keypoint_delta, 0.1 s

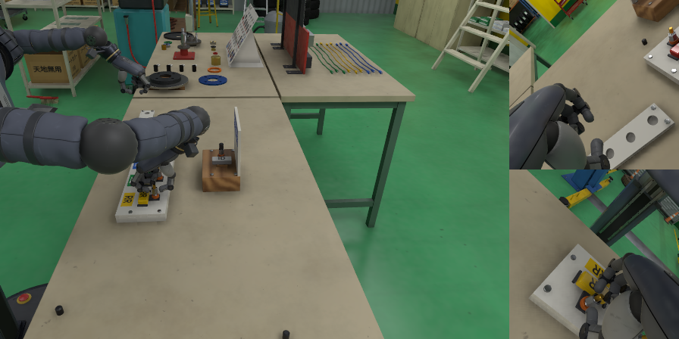R -240 581 812, -5 100 -1, -97 -6 -23, 11, tips 17 28 106, 17 66 108, 6 44 74, -10 40 66, -21 39 60. L -400 498 1286, 5 100 0, -100 5 2, 14, tips 17 -27 106, 18 -67 108, 7 -44 74, -10 -40 66, -21 -39 60. Base. Camera 621, 2 52 85, 100 -3 0

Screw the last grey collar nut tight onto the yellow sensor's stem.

R500500500496499498504500501t500504500i500496500m500500500r500500499l499500500 L500500500505500500496500500t500500500i499500500m500500500l500500500 B500500500
